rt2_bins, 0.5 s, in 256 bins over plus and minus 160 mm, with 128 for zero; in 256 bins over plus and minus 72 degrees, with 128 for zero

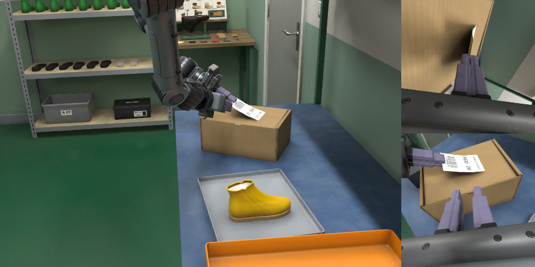R 343 -254 206, 66 61 -44, 68 -74 0, 18. L 416 -93 164, 70 -53 -47, 37 -29 88, 0. Base. Camera 0 -1460 653, 20 90 -39, 97 -23 -4

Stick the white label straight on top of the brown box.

0 128 128 128 128 128 128 206 125 131 113 128 128 128 255 128 128 128
